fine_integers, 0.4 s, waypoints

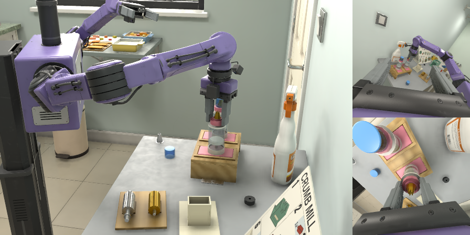R 539 -319 179, -1 0 -100, 75 -66 -1, 40. L 367 146 403, 45 -89 -7, -86 -46 21, 94. Base. Camera 264 -1373 662, 13 91 -40, 99 -15 0
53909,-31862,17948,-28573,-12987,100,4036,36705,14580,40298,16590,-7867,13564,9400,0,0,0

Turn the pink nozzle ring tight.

53921,-31862,17836,-29644,-10293,96,3445,36735,14567,40291,16592,-7867,13562,9400,7,0,-3
